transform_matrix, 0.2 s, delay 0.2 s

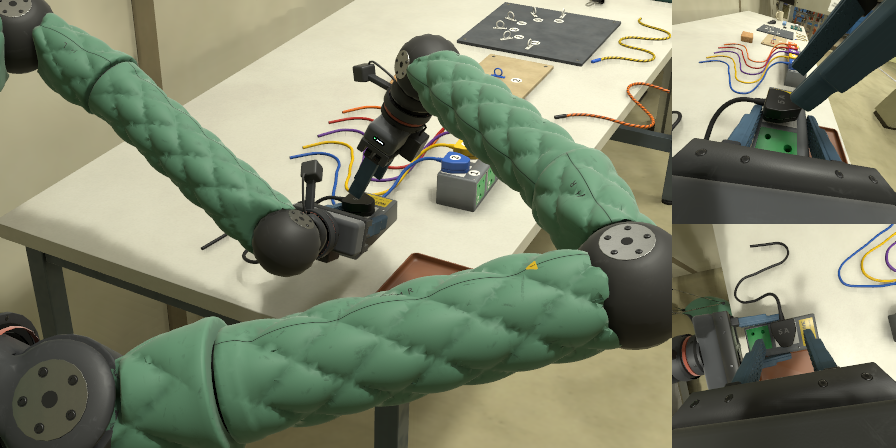R 683 -346 174, 7 42 -91, 99 -17 0, 54. L 674 -335 114, 94 -16 -31, -17 -98 -1, 60. Camera -558 -750 891, 80 29 -52, 34 -94 -1
right matrix: 0.154 0.986 0.070 0.683 0.894 -0.169 0.415 -0.346 0.421 -0.001 -0.907 0.174; gripper: 0.054
left matrix: 0.304 -0.173 0.937 0.674 -0.059 -0.985 -0.162 -0.335 0.951 -0.006 -0.310 0.114; gripper: 0.060

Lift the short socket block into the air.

right matrix: 0.155 0.985 0.078 0.684 0.893 -0.173 0.416 -0.340 0.423 0.005 -0.906 0.164
left matrix: 0.303 -0.173 0.937 0.673 -0.059 -0.985 -0.163 -0.335 0.951 -0.006 -0.308 0.114; gripper: 0.050
